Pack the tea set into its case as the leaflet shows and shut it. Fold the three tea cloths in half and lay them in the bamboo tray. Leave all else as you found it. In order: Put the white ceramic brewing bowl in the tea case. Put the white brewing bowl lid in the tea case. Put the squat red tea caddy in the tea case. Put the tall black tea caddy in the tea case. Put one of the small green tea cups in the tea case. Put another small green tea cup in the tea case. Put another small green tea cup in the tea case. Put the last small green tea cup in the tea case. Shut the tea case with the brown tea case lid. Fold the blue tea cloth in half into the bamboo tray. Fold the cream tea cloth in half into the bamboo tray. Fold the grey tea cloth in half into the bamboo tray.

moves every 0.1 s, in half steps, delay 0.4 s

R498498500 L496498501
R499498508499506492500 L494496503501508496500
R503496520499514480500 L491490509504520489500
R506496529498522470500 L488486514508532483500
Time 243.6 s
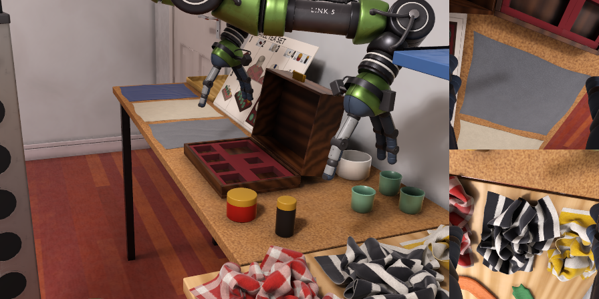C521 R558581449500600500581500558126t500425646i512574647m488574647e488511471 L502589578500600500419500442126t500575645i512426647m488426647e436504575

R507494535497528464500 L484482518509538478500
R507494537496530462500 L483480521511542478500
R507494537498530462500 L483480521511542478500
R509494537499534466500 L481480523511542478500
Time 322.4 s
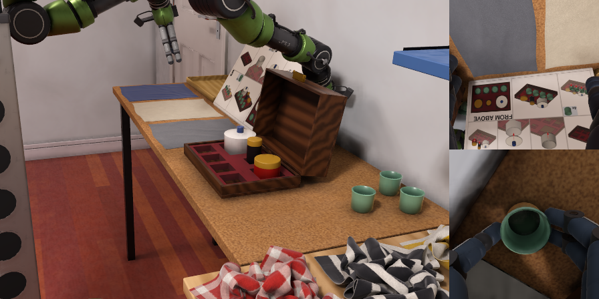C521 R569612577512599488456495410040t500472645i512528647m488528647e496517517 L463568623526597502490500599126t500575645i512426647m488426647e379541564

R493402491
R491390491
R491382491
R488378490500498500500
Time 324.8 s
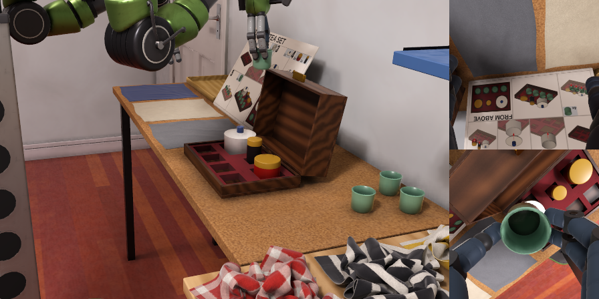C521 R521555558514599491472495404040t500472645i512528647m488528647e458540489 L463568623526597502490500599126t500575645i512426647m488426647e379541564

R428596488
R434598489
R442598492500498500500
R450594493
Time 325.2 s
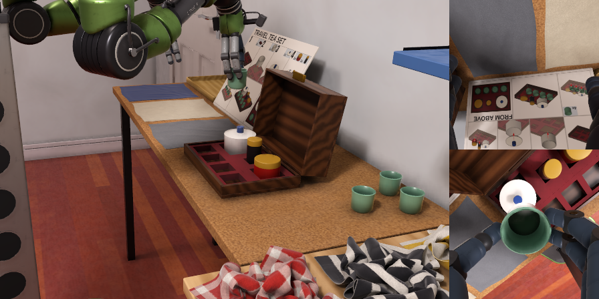C521 R507567555514599491474495404040t500472645i512528647m488528647e447541476 L463568623526597502490500599126t500575645i512426647m488426647e379541564

R461586494500498500500
R469578496
R477568495
R483558496
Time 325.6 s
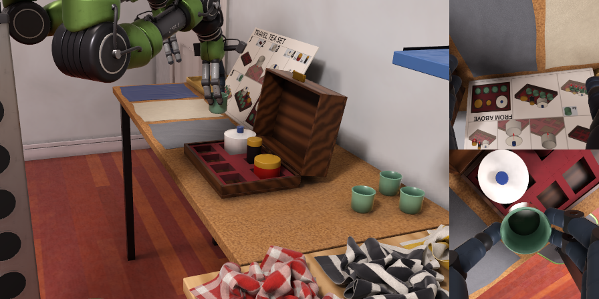C521 R496583553514599491475495403040t500472645i512528647m488528647e442540467 L463568623526597502490500599126t500575645i512426647m488426647e379541564

R488544498
R492534497
R494520499
R496510499
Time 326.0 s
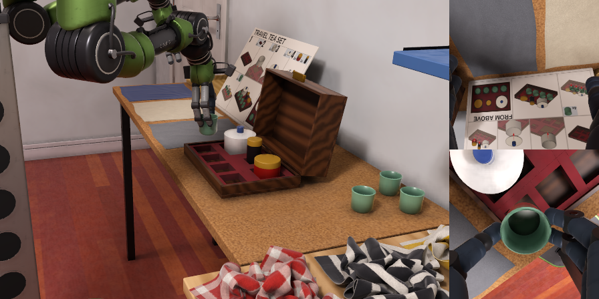C521 R491596553514599491476494403040t500472645i512528647m488528647e441540463 L463568623526597502490500599126t500575645i512426647m488426647e379541564

hold
hold
hold
R500504498
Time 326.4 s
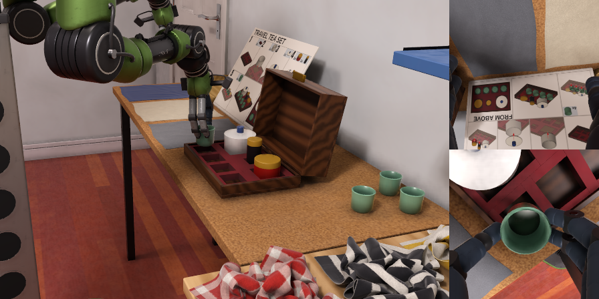C521 R489602553514599491476494403040t500472645i512528647m488528647e441539462 L463568623526597502490500599126t500575645i512426647m488426647e379541564

R502510498
R502516498
R502518498
R500520498
R498520498
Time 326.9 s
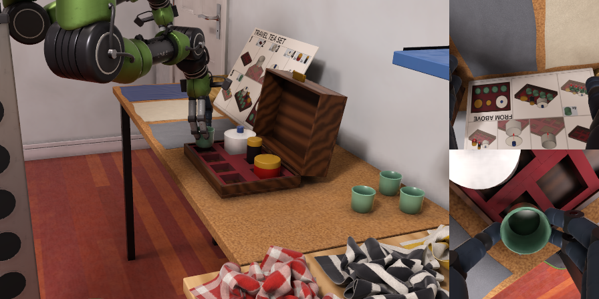C521 R489603553514599491476495403040t500472645i512528647m488528647e441539462 L463568623526597502490500599126t500575645i512426647m488426647e379541564

R498518498
R498516498
R498512498
hold
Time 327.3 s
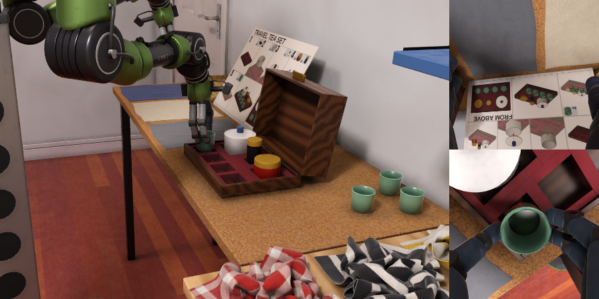C521 R489606552514599491476495403040t500472645i512528647m488528647e441540463 L463568623526597502490500599126t500575645i512426647m488426647e379541564

hold
Ri500490497
hold
hold
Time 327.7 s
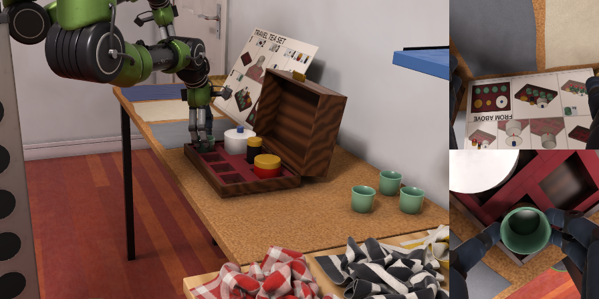C521 R489609552514599491476495403040t500472645i512528647m488528647e441540463 L463568623526597502490500599126t500575645i512426647m488426647e379541564

Rt500505499i500495499m500495499
Rt500501500i500500501m500501500
Rt500499500i500502500m500502500
Rt500498500i500503500m500503500
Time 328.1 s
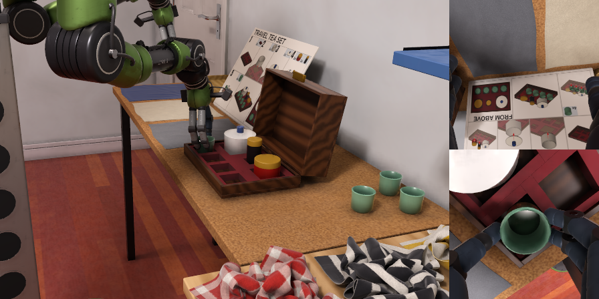C521 R489610552514599491476495403040t500471645i512528646m488528647e441540463 L463568623526597502490500599126t500575645i512426647m488426647e379541564

Rt500496500i500504500m500504500
Rt500492500i500508500m500507500
Rt500492500m500507500
hold
hold
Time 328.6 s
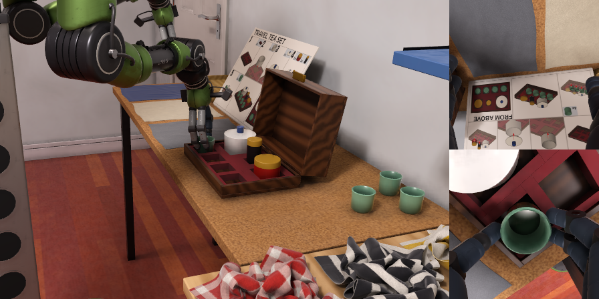C521 R489610552514599491476495403045t500469646i512531647m488531647e441540463 L463568623526597502490500599126t500575645i512426647m488426647e379541564

hold
hold
hold
R500486500t500496500i500504500m500504500
R500474500
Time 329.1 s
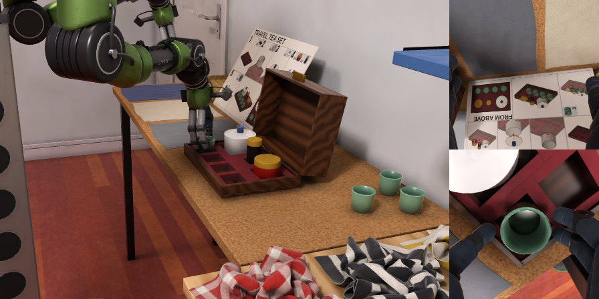C521 R489610552514599491476495403059t500461646i512538647m488537647e441540463 L463568623526597502490500599126t500575645i512426647m488426647e379541564

R500456498
R499444496500498500500i500502500m500502500
R512434482502494502500
R525432466505488505500
R544438443505484507500
R558448425505484509500
